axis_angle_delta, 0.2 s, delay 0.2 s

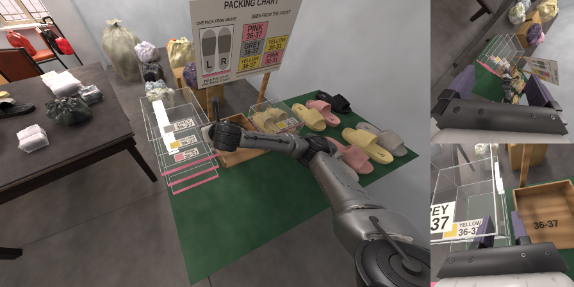R 571 -268 229, 80 -17 -57, -21 -98 0, 34. L 505 168 654, 55 -33 -76, 30 -77 56, 94. Base. Head -36 52. Camera 221 -44 660, 50 -36 -79, -59 -81 0

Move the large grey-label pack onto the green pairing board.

right position: 0.0 0.0 -0.1; rotation: 0.48 -0.68 0.56 0.1; gripper: 0.0
left position: 0.0 0.0 0.0
head: 0.0 0.2
